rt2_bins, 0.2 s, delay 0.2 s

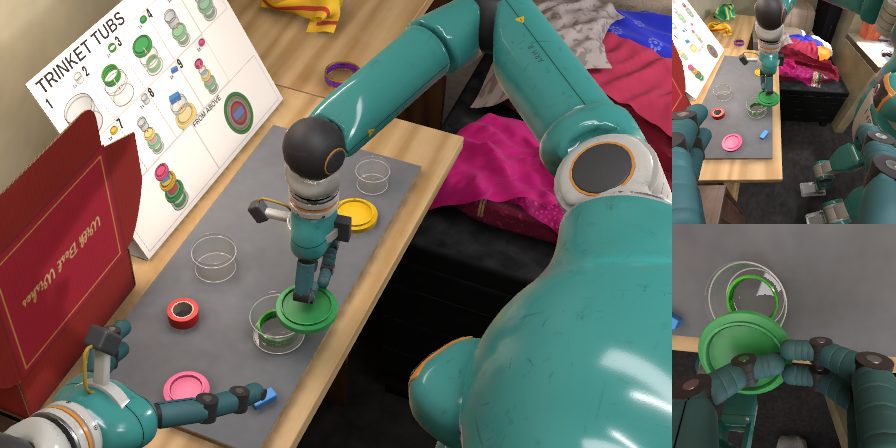R 382 -250 77, 1 1 -100, 7 -100 -1, 0, tips 0 -8 129, 12 5 130, -12 5 130. L 394 77 305, -18 -89 -43, -98 16 7, 126, tips 0 75 145, 12 -74 147, -12 -74 147. Base. Camera 80 581 1048, 22 -68 -70, -95 -32 1

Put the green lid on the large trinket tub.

0 140 129 127 128 128 128 255 128 128 128 128 128 128 128 128 128 128 128 128 128 128 128 0 128 128 128 128 128 128 128 128 128 128 128 128
